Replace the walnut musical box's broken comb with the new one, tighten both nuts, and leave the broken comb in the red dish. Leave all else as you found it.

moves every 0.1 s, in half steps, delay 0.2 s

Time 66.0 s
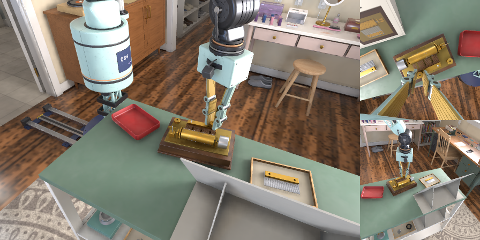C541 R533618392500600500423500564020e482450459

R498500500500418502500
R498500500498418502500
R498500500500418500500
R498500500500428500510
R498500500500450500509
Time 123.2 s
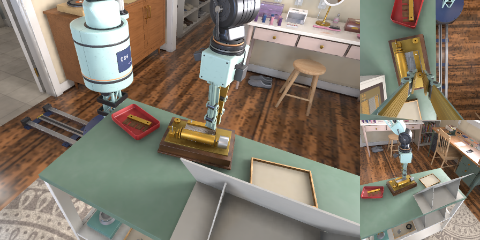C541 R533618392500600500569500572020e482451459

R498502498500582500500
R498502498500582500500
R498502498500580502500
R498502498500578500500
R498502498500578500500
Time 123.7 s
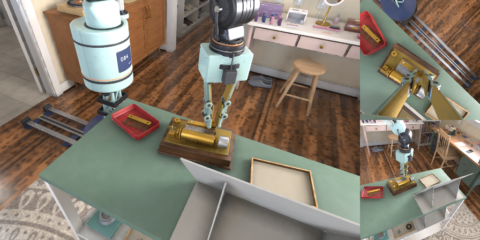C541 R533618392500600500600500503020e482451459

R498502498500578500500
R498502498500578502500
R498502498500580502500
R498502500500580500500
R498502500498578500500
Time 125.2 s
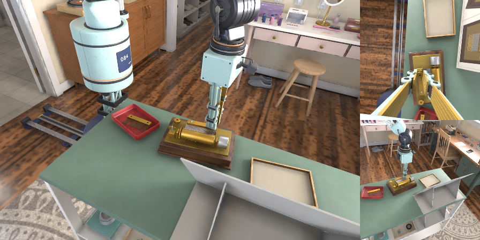C541 R533618392500600500444500417020e482451459

R500500500500490500500
R500498500500458500500
R500500498500432500500
R500500500500420500500
R500500500500420500500
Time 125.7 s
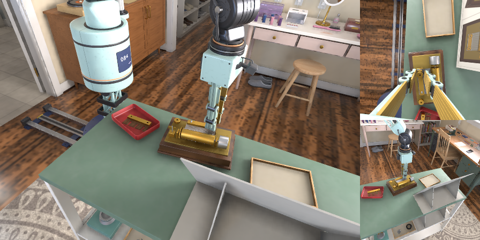C541 R533618392500600500464500407030e482451459

R500500500500420500500
R500500500500420500500
R500500500500420500500
R500498500500420500500
R500500500500420500500
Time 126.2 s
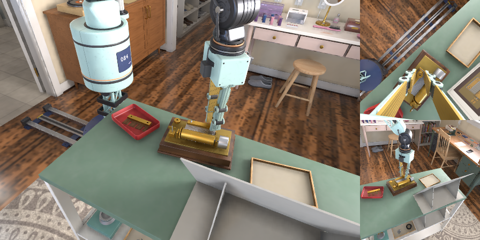C541 R533618392500600500546500411030e482451459

R500500500500420500500
R500500500500420500500
R500500500500420500500
R500500500500420500500
R500500500500420500500
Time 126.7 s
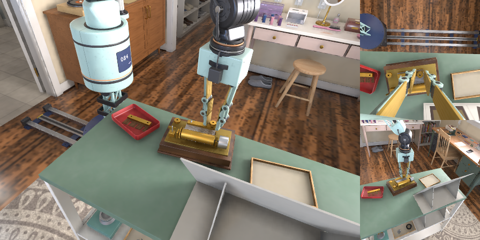C541 R533618392500600500592500461030e482450459

R500500500500420500500
R500498500500420500500
R500498500500420500500
R500500500500422500500
R500500498500420500500
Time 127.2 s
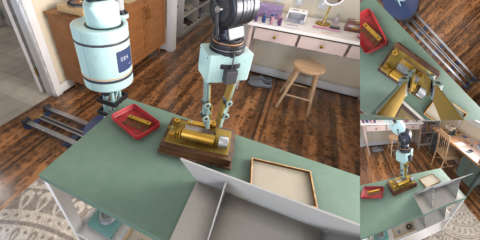C541 R533618392500600500593500536030e482450459

R500500500500420500500
R500500500500420500500
R500500500500420500500
R500500500500420500500
R500500500500420500500
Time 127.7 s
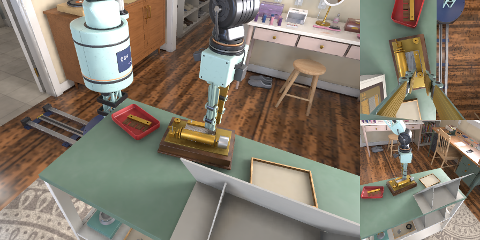C541 R533618392500600500536500593030e482450459

R500500500500420500500
R500500500500420500500
R500500500500420500500
R500500500500420500500
R500500500500422500500
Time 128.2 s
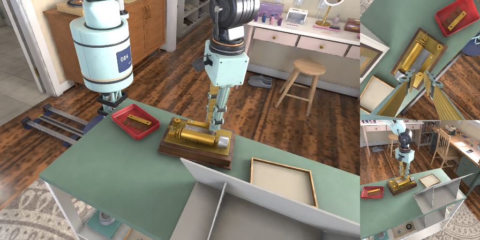C541 R533618392500600500468500595030e482450459

R500498500498422500500
R500500500498420500500
R500500500500420500500
R500500500500420500500
R500500500500420500500
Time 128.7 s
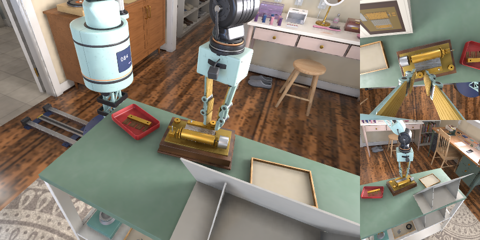C541 R533618392500600500412500547030e482450459

R500498500500420500500
R500500498500420500500
R500500500500420500500
R500500500500432500487
R500500500500464500500
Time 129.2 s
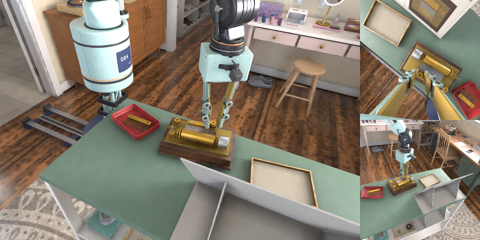C541 R533618392500600500406500466030e482450459

R500500500500494500500
hold
hold
hold
R498500500500500500494
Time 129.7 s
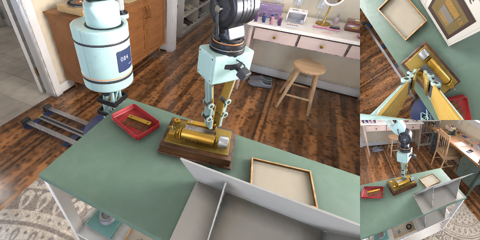C541 R533617392500600500409500459021e482450459

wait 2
R500500500500534500500
R498500500500570500500
R498500500500582500500
R500500500500582500500
R500500500500582500500
R500500500500582500500
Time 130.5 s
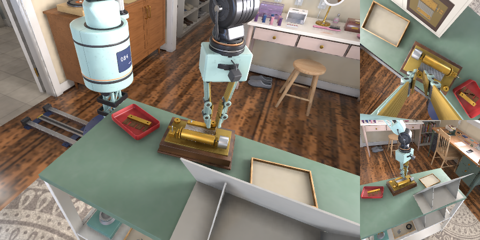C541 R533618392500600500401500514021e482450459

R500500500500582500500
R500500500500582500500
R500500500500580500500
R500500498502580500500
R500500498500580500500
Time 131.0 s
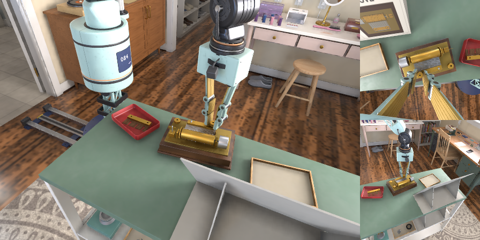C541 R533618392500600499434500575021e482450459

R500500498500580498500
R500500500498582498500
R500500498500584500500
R502500498500582500500
R502500498500580500500
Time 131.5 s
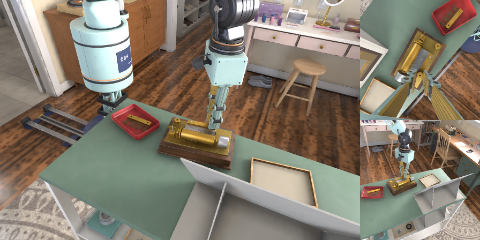C541 R533618392500600500505500600021e482450459

R502500498498582500500
R502500496500582500500
R500500496500582500500
R500500496498582498500
R500500496498582498506
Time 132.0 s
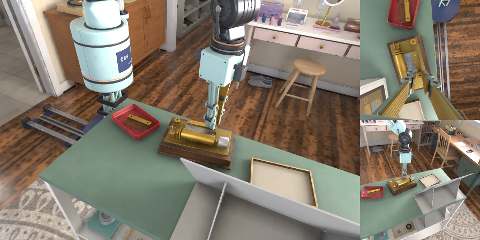C541 R533618392499600501574500568020e483451459

R500500496498582500500
R500500496500582500500
R500500496500582500500
R500500496498582500500
R498500496498582500500
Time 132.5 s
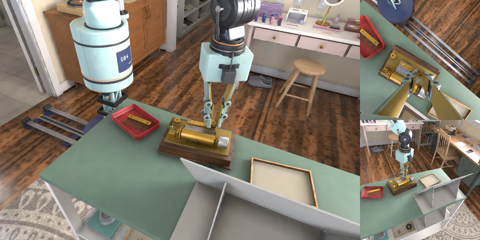C541 R533618392500600501600500496020e482451459

R498500496498582500500
R498500496500580500500
R498500496500580500500
R498500496500580500500
R498500498498582500500
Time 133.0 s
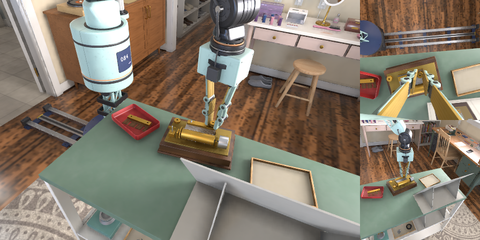C541 R534618392500600500569500427020e482451459

R498500498498582502500
R498500498500582502500
R496500498500582500500
R496500498500582498500
R498500498500582500500
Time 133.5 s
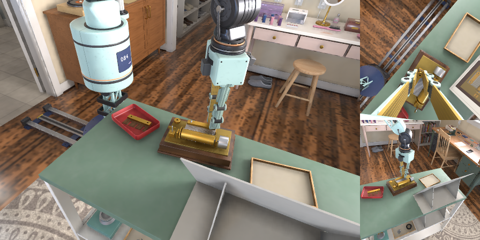C541 R534618392499600500498500400020e482451459

R498500498500572502510
R498500500500550502509
R498500500500524500500
R498500500500502500500
R500500500498476500500
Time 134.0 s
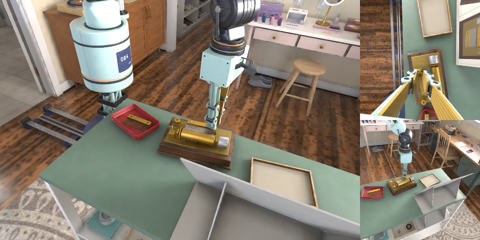C541 R533618392500600500440500420029e482451459

R500500500498446500500
R500500500500426500500
R500500500500420500500
R500500500500420500500
R500498500500420500500
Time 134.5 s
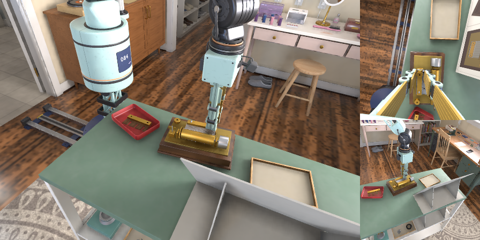C541 R533618392500600500485500401029e482450459

R500500500500420500500
R500500500500420500500
R500500500500420500500
R500500500500420500500
R500500500500420500500
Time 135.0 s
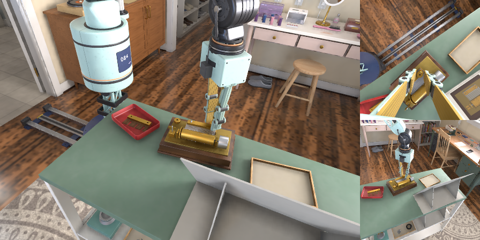C541 R533618392500600500551500414029e482450459

R500500500500420500500
R500500500500420500500
R500500500500420500500
R500500500500420500500
R500500500500420500500
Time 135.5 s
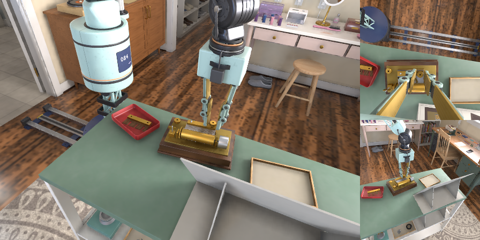C541 R533618392500600500596500474029e482450459

R500500500498420500500
R500500500498420500500
R500500500500420500500
R500500500500420502500
R500500500500420500500
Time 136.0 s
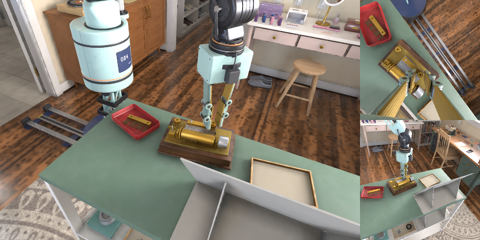C541 R533618392500600500588500548029e482450459

R502500500500420500500
R500500498500420500500
R500500500500420500500
R498500500500420500500
R500500500500422500500
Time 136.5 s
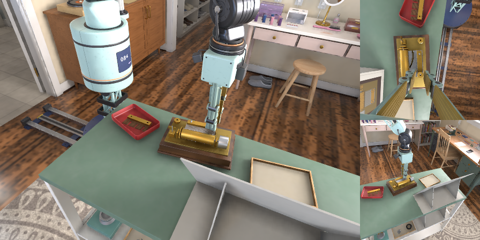C541 R533618392500600500523500597029e482450459

R502500500500420500500
R500500500500420500500
R500500500500420500500
R500500500500420500500
R500500500500420500500
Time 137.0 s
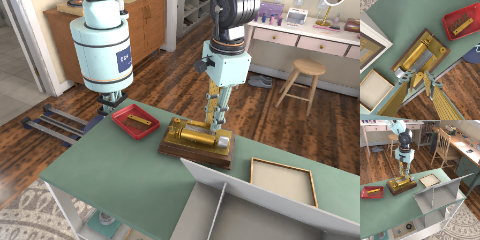C541 R533618392500600500456500590029e482451459

R500500500500420500500
R500500500500420500500
R500500500500420500500
R500500500500422500500
R500500500500420500500
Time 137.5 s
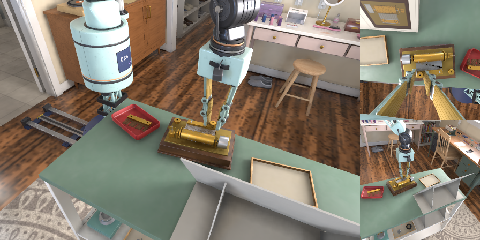C541 R533618392500600500406500534029e482451459

R500500500500420500500
R500500500500420500488
R500500500500444500500
hold
hold
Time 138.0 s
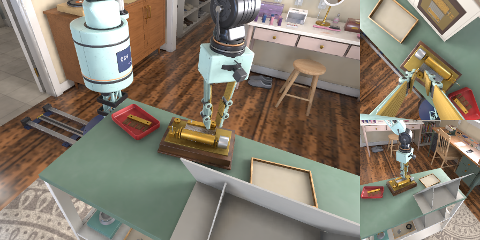C541 R533618392500600500408500462029e482451459

R498500500500502500500
hold
R498500500500502500494
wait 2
R498500500500534500500
R498500500500570500500
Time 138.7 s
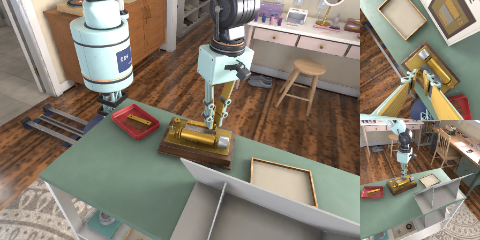C541 R533618392500600500409500459021e482450459

R498500500500584500500
R500500500500584500500
R500500500500584500500
R500500500500584500500
R500500500500582500500
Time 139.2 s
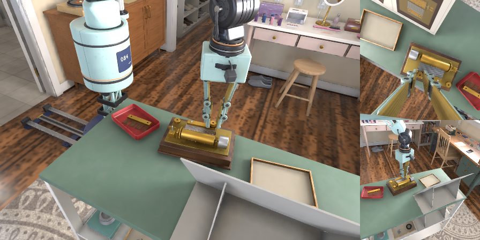C541 R533618392500600500405500530021e482450459

R500500500500580500500
R500500500500580500500
R500500498500580500500
R500500498500580500500
R500500498500580500500
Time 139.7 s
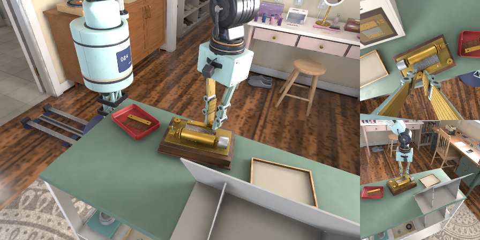C541 R533618392500600500446500584021e482450459

R500500498500582500500
R500500498500582500500
R500500498500582500500
R502500498500582500500
R500500498498582500500
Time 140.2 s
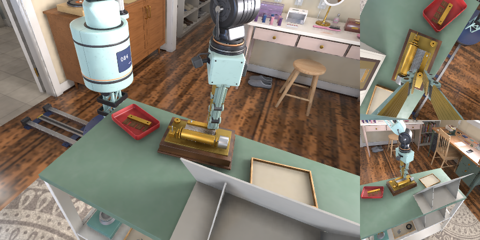C541 R533618392500600500520500598021e482451459

R500500498498582500500
R500500498498582498500
R500500498500582500500
R500500498500582500500
R500500498500582500506
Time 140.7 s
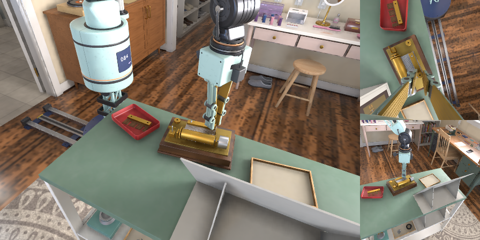C541 R533618392500600500584500555020e482450459

R500500498500582498500
R500500498500582500500
R498500498498582500500
R498500498498582500500
R498500498500580500500
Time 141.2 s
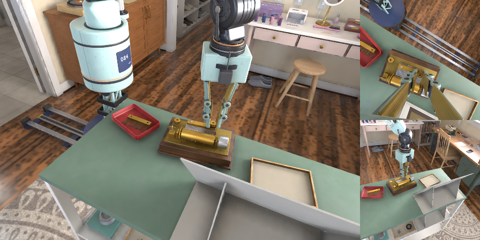C541 R533618392500600500596500473020e482450459

R498500498500580500500
R498500498500580500500
R498500498498580500500
R498500498500582500500
R498500498500582500500
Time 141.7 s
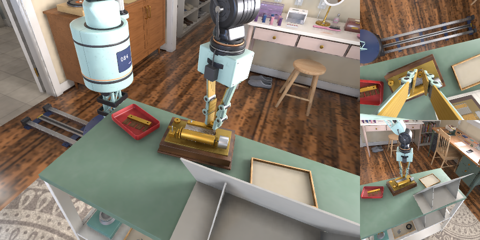C541 R534618392500600500557500418020e482450459

R498500498500582500500
R498500498500582500500
R498500498500582500500
R498500498500582500500
R498500498500572500510
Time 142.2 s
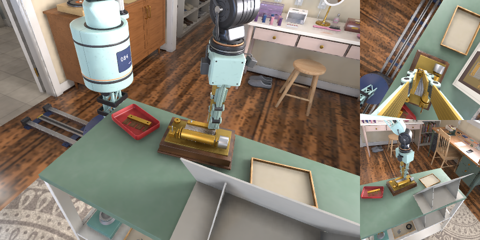C541 R533618392500600500482500402020e482451459

R498500498500550500509
R498500500500524500500
R500500500500502500500
R502500500500478500500
R502500500500446500500
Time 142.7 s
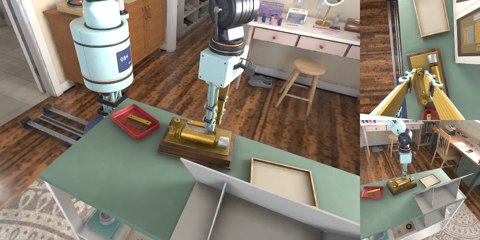C541 R533618392500600500439500420029e482450459

R500500500500426500500
R500500500500420500500
R500500500500420500500
R500500500500420500500
R500500500500420500500
